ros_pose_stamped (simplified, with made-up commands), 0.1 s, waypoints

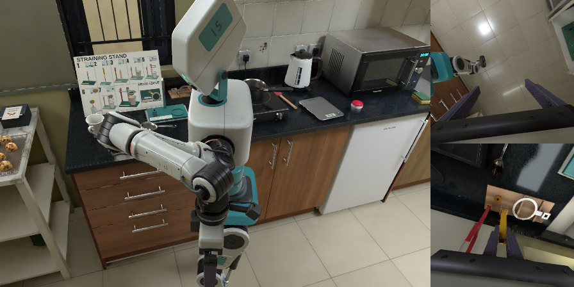R 178 -827 1041, 16 -30 -94, 88 48 0, 18. L 55 520 1173, 0 0 -100, 0 100 0, 128. Base. Camera 55 937 1850, 0 -79 -62, -100 -2 3
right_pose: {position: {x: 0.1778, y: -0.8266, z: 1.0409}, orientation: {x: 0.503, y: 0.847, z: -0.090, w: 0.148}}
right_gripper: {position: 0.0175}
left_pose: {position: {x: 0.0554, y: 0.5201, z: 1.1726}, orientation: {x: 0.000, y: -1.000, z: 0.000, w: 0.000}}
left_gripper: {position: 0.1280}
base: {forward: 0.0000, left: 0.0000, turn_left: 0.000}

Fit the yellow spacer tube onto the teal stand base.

right_pose: {position: {x: 0.1779, y: -0.8265, z: 1.0729}, orientation: {x: 0.438, y: 0.882, z: -0.105, w: 0.137}}
right_gripper: {position: 0.0098}
left_pose: {position: {x: 0.0553, y: 0.5204, z: 1.1724}, orientation: {x: 0.000, y: -1.000, z: 0.000, w: 0.000}}
base: {forward: -0.0003, left: 0.0000, turn_left: 0.000}
